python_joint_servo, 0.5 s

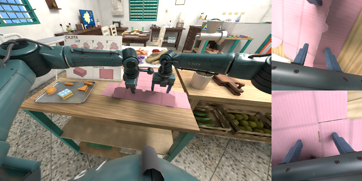R joints 102 20 -106 78 -81 77 -123, 546 -84 834, 11 0 -99, -2 -100 0, 80. L joints 103 26 -101 99 82 -76 -21, 518 69 869, 35 -3 -94, -93 7 -35, 44. Torso joints 252. Base. Camera 109 11 1190, 76 9 -64, 12 -99 0
right.servo_j([1.777, 0.348, -1.854, 1.360, -1.421, 1.352, -2.140])
right.gripper.move(0.080)
left.servo_j([1.806, 0.461, -1.759, 1.720, 1.434, -1.322, -0.359])
left.gripper.move(0.044)
torso.move(0.252)
base.move(0.000, 0.000, 0.000)

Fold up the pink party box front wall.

right.servo_j([1.742, 0.342, -1.870, 1.351, -1.431, 1.328, -2.169])
left.servo_j([1.778, 0.456, -1.776, 1.707, 1.414, -1.303, -0.359])
left.gripper.move(0.045)
torso.move(0.250)
